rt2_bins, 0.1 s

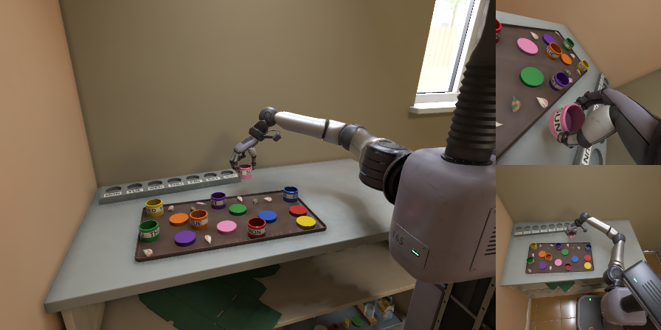R 329 -554 107, -1 1 -100, 99 13 -1, 45, tips 13 7 105, 20 65 105, 5 65 105, -8 36 46. Base. Camera 489 357 461, -18 -92 -35, -98 19 0

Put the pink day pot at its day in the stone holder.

0 131 115 128 128 128 113 159 128 128 128 128 128 128 128 128 128 128 128 128 128 128 128
